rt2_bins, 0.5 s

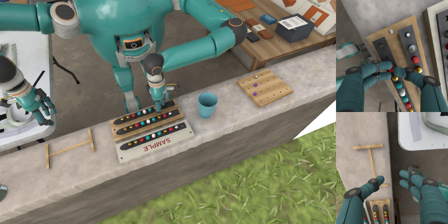R 380 -398 123, -1 1 -100, -100 0 1, 33, tips 0 -25 145, 12 24 146, -12 24 147. L 427 8 29, -1 1 -100, 91 -42 -1, 2, tips 0 11 129, 12 -8 130, -12 -8 130. Base. Camera 901 -101 679, -55 16 -82, 36 93 -5

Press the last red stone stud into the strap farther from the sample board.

0 128 128 128 128 128 128 189 128 128 128 128 128 128 128 128 128 128 128 120 128 128 128 255 128 128 128 128 128 128 128 128 128 128 128 128
